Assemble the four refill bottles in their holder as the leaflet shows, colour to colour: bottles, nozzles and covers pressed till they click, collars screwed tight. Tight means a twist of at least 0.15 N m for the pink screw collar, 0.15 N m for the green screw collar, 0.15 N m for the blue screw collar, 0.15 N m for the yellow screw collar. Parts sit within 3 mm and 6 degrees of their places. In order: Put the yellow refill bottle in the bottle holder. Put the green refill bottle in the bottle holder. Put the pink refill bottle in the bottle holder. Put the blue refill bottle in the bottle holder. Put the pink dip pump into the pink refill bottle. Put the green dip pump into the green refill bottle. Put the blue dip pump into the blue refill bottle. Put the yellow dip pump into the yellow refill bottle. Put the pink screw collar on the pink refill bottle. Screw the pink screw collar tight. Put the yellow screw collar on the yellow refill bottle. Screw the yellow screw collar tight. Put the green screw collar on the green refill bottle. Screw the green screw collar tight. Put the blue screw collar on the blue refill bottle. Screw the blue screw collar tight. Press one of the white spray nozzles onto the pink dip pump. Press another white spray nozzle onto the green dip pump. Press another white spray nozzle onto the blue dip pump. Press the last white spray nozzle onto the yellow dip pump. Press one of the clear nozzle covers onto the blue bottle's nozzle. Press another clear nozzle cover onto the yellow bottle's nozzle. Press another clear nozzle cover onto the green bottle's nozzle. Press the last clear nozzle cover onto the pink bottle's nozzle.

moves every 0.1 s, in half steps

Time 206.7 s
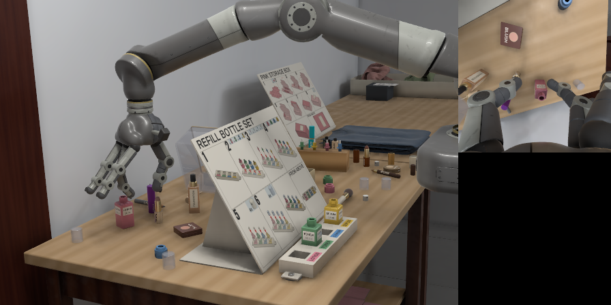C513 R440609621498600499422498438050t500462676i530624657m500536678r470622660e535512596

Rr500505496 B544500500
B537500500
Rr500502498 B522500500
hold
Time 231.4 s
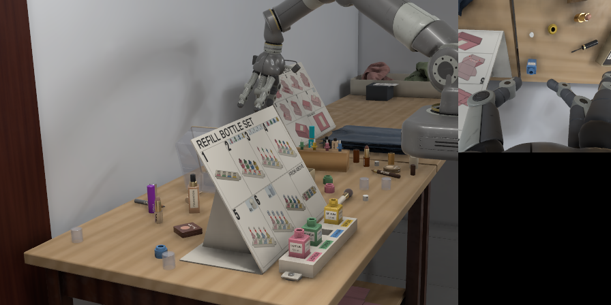C513 R524593794485598510452501412050t500462676i530625657m500535678r470624657e581497703

R477576532e483556524
R482572522504500505500e484548518
R489560512504500505500
R497544505
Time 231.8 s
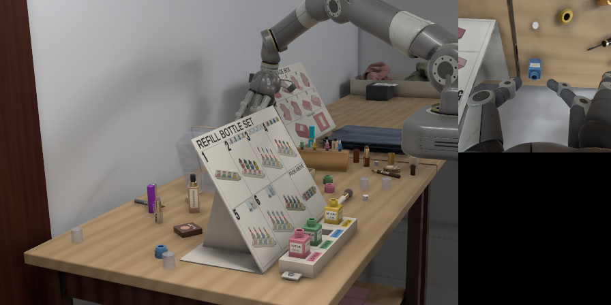C513 R520607799482598512452502412050t500462676i530625657m500535678r470624657e578508708

R498522501504500502500
R500508500
hold
hold
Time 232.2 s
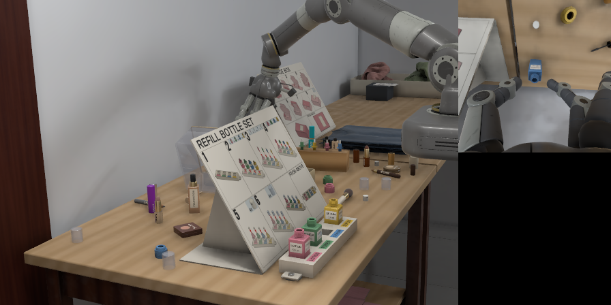C513 R520609799482597514452503412050t500462676i530625657m500535678r470624657e578508708

R498504501
R496512501498498501500
R494522502
R494530505
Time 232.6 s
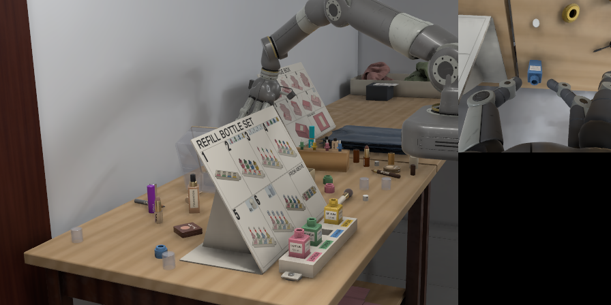C513 R519613799481597513453502412050t500462676i530625657m500535678r470624657e578511709

R493538504
R493538504
R494530505
R497520503
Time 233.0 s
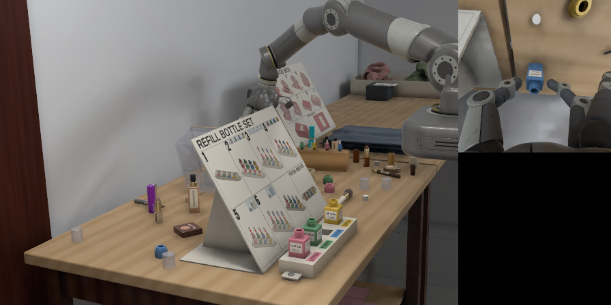C513 R518620800481597513452502412050t500462676i530625657m500535678r470624657e577517711

R497510500
hold
hold
Rt500504500m500496500
Rt500505500m500495500
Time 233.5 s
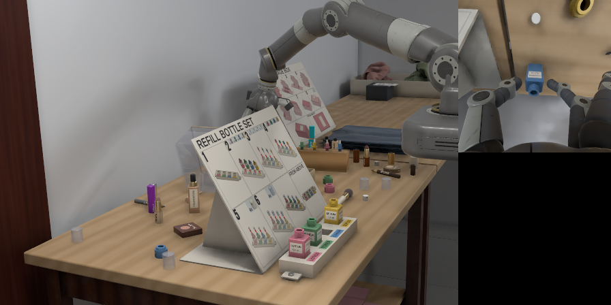C513 R518621800481597513452502412049t500463676i530625657m500535678r470624657e576518712

Rt500505500m500495500
Rt500505500m500495500
Rt500505500m500495500
Rt500505500m500495500
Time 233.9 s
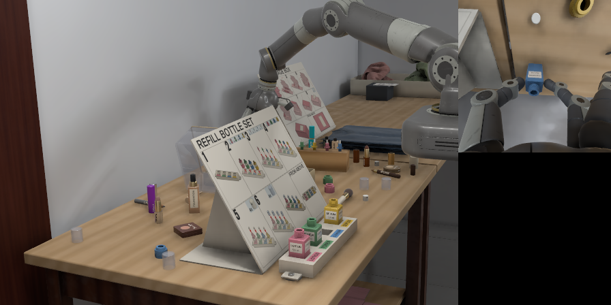C513 R518621800481597513452502412036t500469676i530625657m500528678r470624657e576518712

Rt500505500m500495500
Rt500505500m500495500
Rt500505499i500499501m500492498r500499501
Rt500515494i500496503m500476490r500494505
Rt500525489i500492506m500462481r500493506
